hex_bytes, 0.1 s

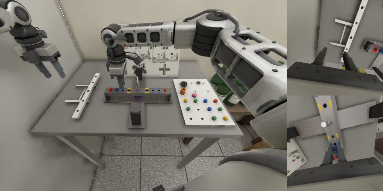R -102 331 388, 0 100 0, -1 0 -100, 15. L -374 270 378, 0 100 0, 100 0 -1, 52. Base. Head -20 46. Camera 418, 0 72 69, 100 0 0

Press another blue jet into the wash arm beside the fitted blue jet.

8027FF840800800800FF8800800800800800800876800800800800800
